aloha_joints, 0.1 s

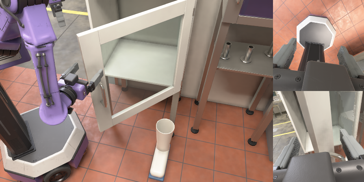R joints 155 34 -68 136 113 -124 -136, 292 -374 900, 77 63 -5, 63 -78 0, 92. L joints 127 24 79 124 94 91 -116, 304 6 923, 1 0 -100, -4 -100 0, 94. Torso joints 619. Camera 141 -1016 1449, 33 61 -72, 87 -49 -2
[2.214, 0.411, 1.380, 2.163, 1.635, 1.586, -2.019, 1.00, 2.705, 0.590, -1.181, 2.367, 1.980, -2.166, -2.377, 0.98, 0.619]

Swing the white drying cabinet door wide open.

[2.213, 0.411, 1.380, 2.164, 1.635, 1.584, -2.017, 1.00, 2.699, 0.586, -1.172, 2.379, 1.992, -2.161, -2.387, 0.98, 0.619]
